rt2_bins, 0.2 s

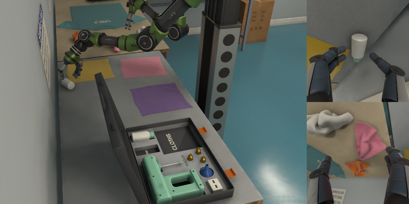R 278 -549 185, 18 -29 -94, 36 91 -21, 126, tips 0 -75 146, 12 74 147, -12 74 147. L 693 -77 71, 27 -11 -96, 85 49 18, 56, tips 0 37 145, 12 -36 146, -12 -36 147. Base. Camera 563 1454 884, -18 -81 -56, -98 22 0

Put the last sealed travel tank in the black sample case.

0 128 128 128 128 128 128 0 128 128 128 128 128 128 128 128 128 130 128 122 128 128 128 142 128 128 128 128 128 128 128 128 128 128 128 128
